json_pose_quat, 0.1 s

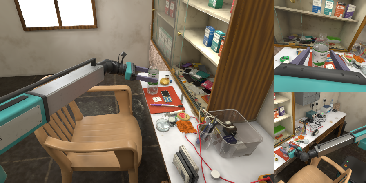R 712 742 835, 96 -9 -25, -9 -100 0, 90. Camera 485 -172 1349, 12 83 -55, 99 -14 0
{"arm": {"position": [0.712, 0.742, 0.835], "rotation": [0.027, 0.791, -0.036, 0.610], "gripper": 0.090}}

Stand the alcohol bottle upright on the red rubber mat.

{"arm": {"position": [0.706, 0.742, 0.837]}}
